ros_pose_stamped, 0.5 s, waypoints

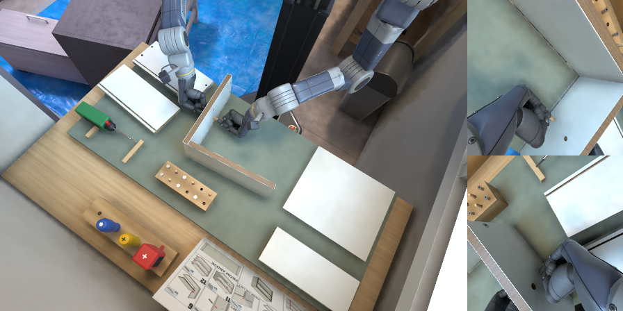R 370 -158 72, 9 86 -51, 28 -51 -81, 0, tips 21 44 80, 17 48 125, 6 44 74, -10 41 66, -22 39 60. L 377 -104 68, -7 -92 -38, -36 -33 87, 0, tips 21 -44 80, 17 -48 125, 6 -44 75, -10 -40 66, -22 -39 60. Base. Camera 762 39 840, -35 -7 -93, -38 92 7
right_pose: {position: {x: 0.3701, y: -0.1583, z: 0.0719}, orientation: {x: -0.862, y: -0.102, z: -0.110, w: 0.484}}
right_gripper: {position: 0.0000}
right_thumb: {thumb_x: 0.0209, thumb_y: 0.0441, thumb_z: 0.0802}
right_index: {index_x: 0.0171, index_y: 0.0483, index_z: 0.1245}
right_middle: {middle_x: 0.0061, middle_y: 0.0440, middle_z: 0.0745}
right_ring: {ring_x: -0.0098, ring_y: 0.0406, ring_z: 0.0663}
right_little: {little_x: -0.0221, little_y: 0.0386, little_z: 0.0597}
left_pose: {position: {x: 0.3766, y: -0.1042, z: 0.0677}, orientation: {x: 0.813, y: -0.173, z: 0.072, w: 0.552}}
left_gripper: {position: 0.0000}
left_thumb: {thumb_x: 0.0213, thumb_y: -0.0440, thumb_z: 0.0802}
left_index: {index_x: 0.0172, index_y: -0.0478, index_z: 0.1245}
left_middle: {middle_x: 0.0057, middle_y: -0.0439, middle_z: 0.0747}
left_ring: {ring_x: -0.0101, ring_y: -0.0399, ring_z: 0.0659}
left_little: {little_x: -0.0220, little_y: -0.0391, little_z: 0.0598}
base: {forward: 0.0000, left: 0.0000, turn_left: 0.000}

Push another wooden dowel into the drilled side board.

right_pose: {position: {x: 0.3683, y: -0.1436, z: 0.0712}, orientation: {x: -0.858, y: -0.105, z: -0.107, w: 0.492}}
right_index: {index_x: 0.0170, index_y: 0.0472, index_z: 0.1243}
right_middle: {middle_x: 0.0061, middle_y: 0.0440, middle_z: 0.0744}
right_ring: {ring_x: -0.0099, ring_y: 0.0409, ring_z: 0.0666}
right_little: {little_x: -0.0220, little_y: 0.0386, little_z: 0.0596}
left_pose: {position: {x: 0.3722, y: -0.1187, z: 0.0685}, orientation: {x: 0.808, y: -0.178, z: 0.070, w: 0.557}}
left_thumb: {thumb_x: 0.0215, thumb_y: -0.0445, thumb_z: 0.0803}
left_index: {index_x: 0.0172, index_y: -0.0485, index_z: 0.1249}
left_middle: {middle_x: 0.0057, middle_y: -0.0439, middle_z: 0.0746}
left_ring: {ring_x: -0.0101, ring_y: -0.0399, ring_z: 0.0658}
left_little: {little_x: -0.0220, little_y: -0.0392, little_z: 0.0598}
base: {forward: 0.0000, left: -0.0001, turn_left: 0.000}
